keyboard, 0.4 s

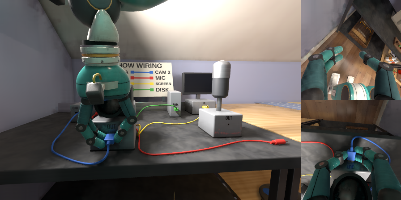R -83 111 269, -1 97 23, -98 4 -21, 14, tips 0 -15 144, 12 17 146, -12 15 146. L -273 387 -38, -7 72 70, 73 -44 52, 40, tips 0 29 145, 12 -28 146, -12 -28 146. Base. Camera 934, 0 12 99, 100 0 0

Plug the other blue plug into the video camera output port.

R> a1 w6 x14 thumb 0 7 -5 index 0 -7 -4 middle 0 -6 -4 L> x1
